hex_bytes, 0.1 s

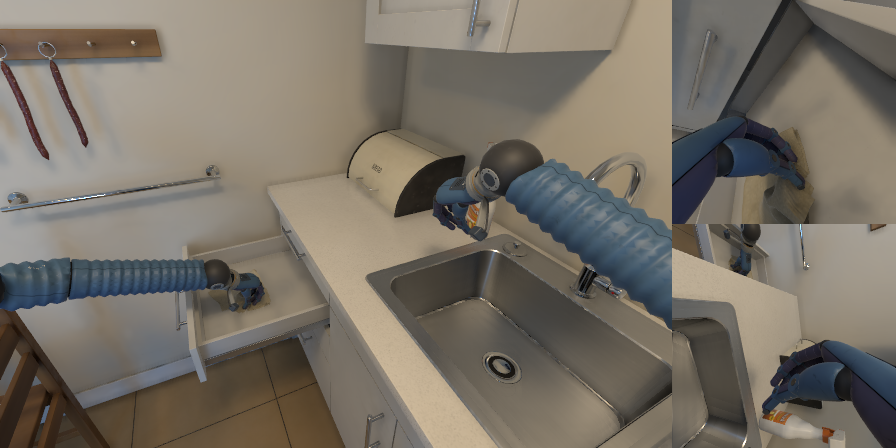R 274 369 611, 40 85 36, -67 0 74, 18, tips 15 25 144, 23 58 142, 6 58 142, -11 58 138. L -298 815 826, -15 97 17, -72 1 -70, 16, tips 14 -26 145, 23 -58 142, 6 -57 142, -11 -58 137. Camera 1457, 0 51 86, 100 0 0

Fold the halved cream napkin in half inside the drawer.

800800800800800800D958008008008008008008008008008008008008018007F9800800800D3C800800800800800800800800800800800800
